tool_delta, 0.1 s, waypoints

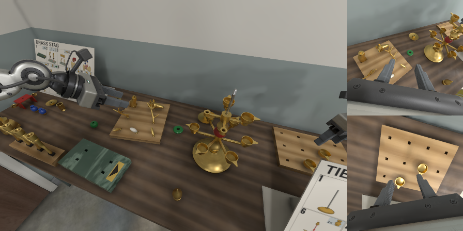R 526 404 282, -1 100 6, 99 0 13, 56. L -169 290 364, 65 65 40, 53 0 -85, 50. Base. Head 8 45. Camera 528, 0 71 71, 100 0 0

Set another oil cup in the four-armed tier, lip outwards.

R495541535499495512500 L500500501 B500500500 E503500
